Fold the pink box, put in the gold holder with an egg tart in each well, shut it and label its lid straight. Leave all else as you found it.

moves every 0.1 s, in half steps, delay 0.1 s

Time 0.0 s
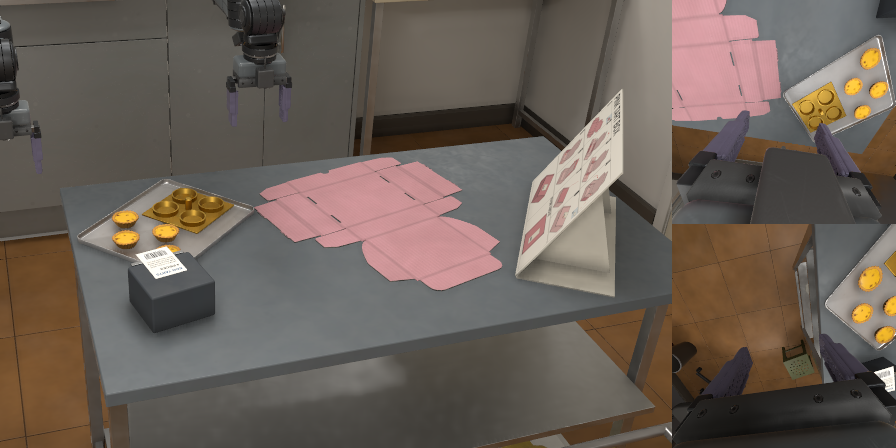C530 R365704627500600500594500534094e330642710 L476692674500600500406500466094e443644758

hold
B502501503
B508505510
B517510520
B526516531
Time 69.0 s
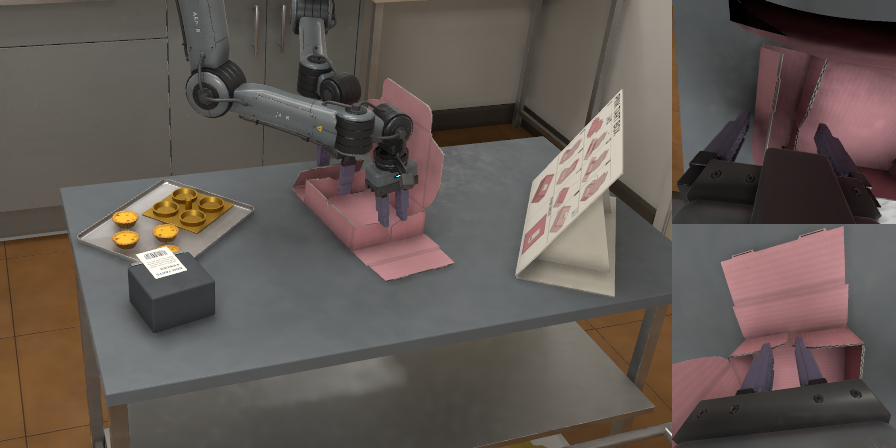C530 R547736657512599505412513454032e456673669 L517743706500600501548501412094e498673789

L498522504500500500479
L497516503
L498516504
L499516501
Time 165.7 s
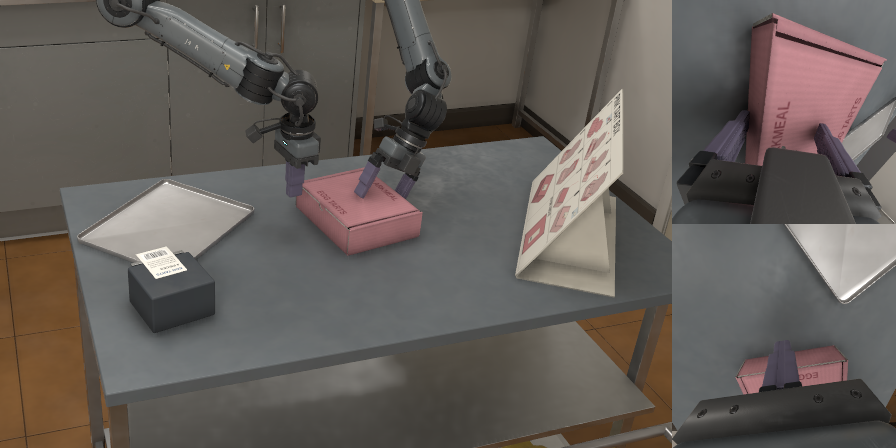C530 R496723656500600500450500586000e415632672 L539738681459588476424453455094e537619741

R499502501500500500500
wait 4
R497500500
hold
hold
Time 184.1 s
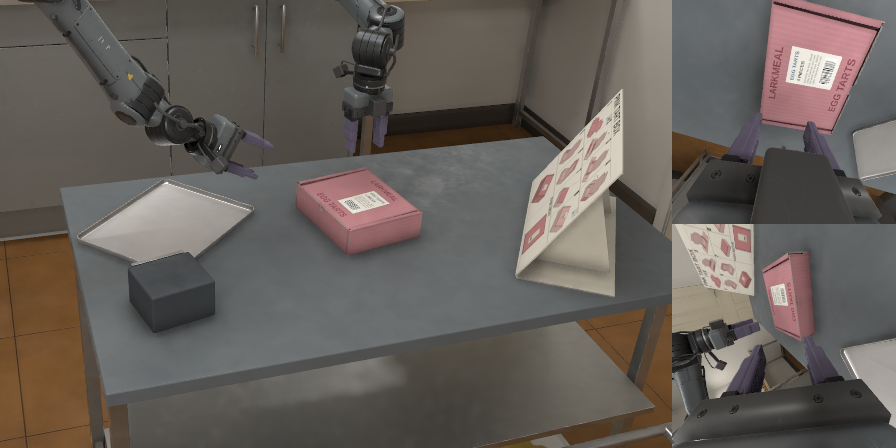C530 R478704655574550545457587474060e394602605 L531711694500600500414500449060e504635769

L509470554
L506484530
hold
L501500501
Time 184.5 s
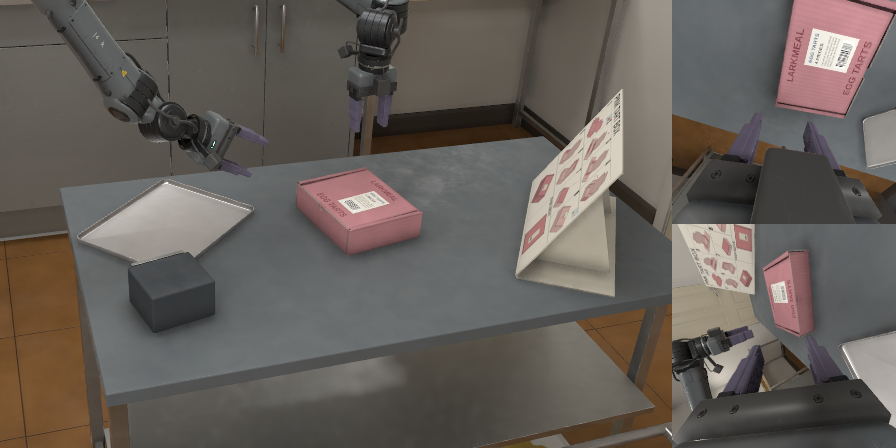C530 R477703655574550545457587475060e393600605 L533705703500600500414500449060e495637775

hold
hold
L500500500
R501500501
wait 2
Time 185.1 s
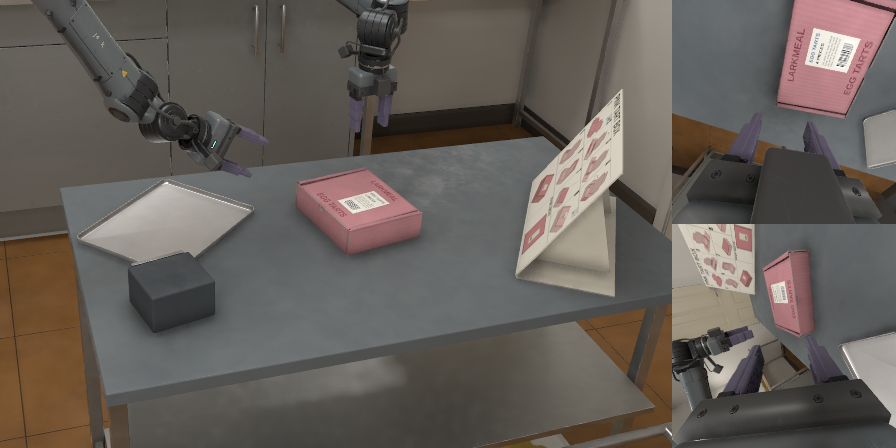C530 R477703655574550545457587474060e393600605 L533705703500600500414500449060e495637775

hold
hold
hold
hold
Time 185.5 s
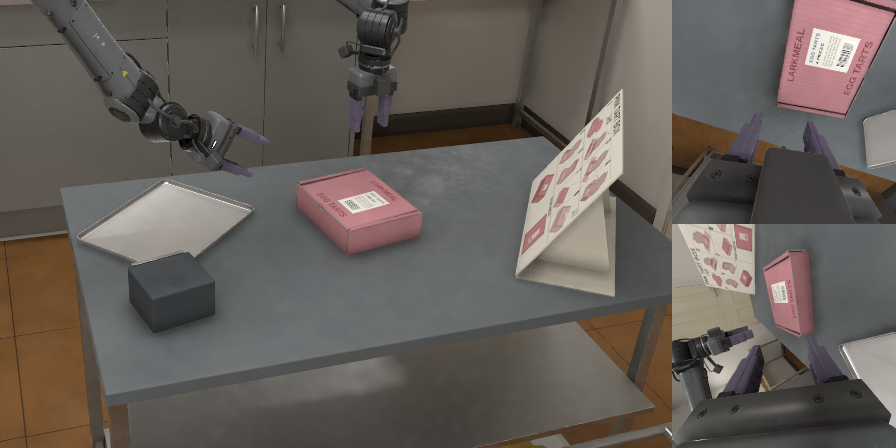C530 R477703655574550545457587475060e393600605 L533705703500600500414500449060e495637774

hold
hold
hold
hold
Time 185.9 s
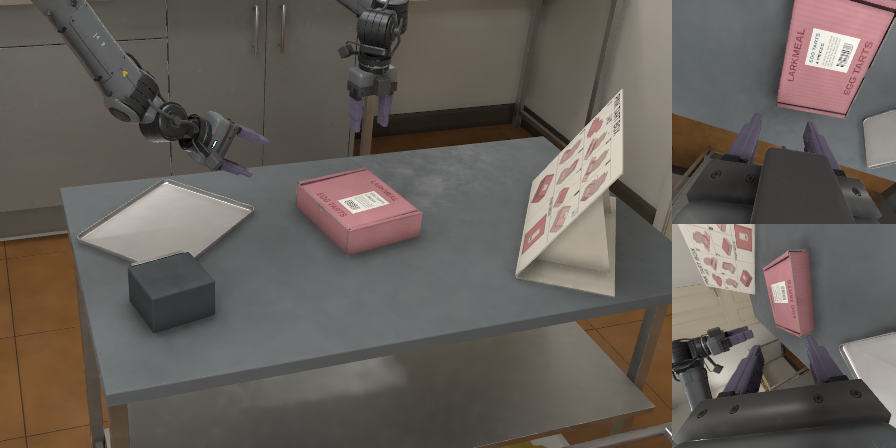C530 R477703655574550545457587475060e393600605 L533705703500600500414500449060e495637774

done
